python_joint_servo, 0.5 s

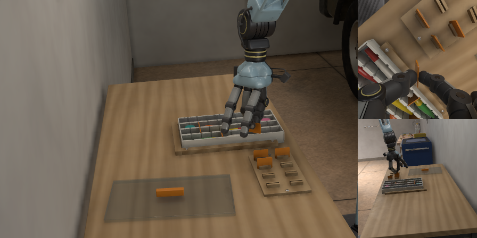R joints -36 71 -41 129 -65 -43 55, 519 -14 99, 8 5 -100, 88 46 10, 0, tips 0 -12 176, 30 109 169, 0 10 178, -30 106 170. Torso joints 812. Camera 1320 1208 723, -39 -84 -38, -89 45 -7
arm.servo_j([-0.630, 1.236, -0.709, 2.253, -1.142, -0.757, 0.955])
arm.gripper.move(0.000)
arm.move_thumb(0.000, -0.012, 0.176)
arm.move_index(0.030, 0.109, 0.169)
arm.move_middle(0.000, 0.010, 0.178)
arm.move_ring(-0.030, 0.106, 0.170)
torso.move(0.812)

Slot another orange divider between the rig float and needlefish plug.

arm.servo_j([-0.344, 1.240, -0.693, 2.172, -1.184, -0.674, 1.430])
arm.move_thumb(0.000, -0.007, 0.174)
arm.move_index(0.030, 0.106, 0.170)
arm.move_middle(0.000, 0.003, 0.176)
arm.move_ring(-0.030, 0.105, 0.170)
torso.move(0.815)
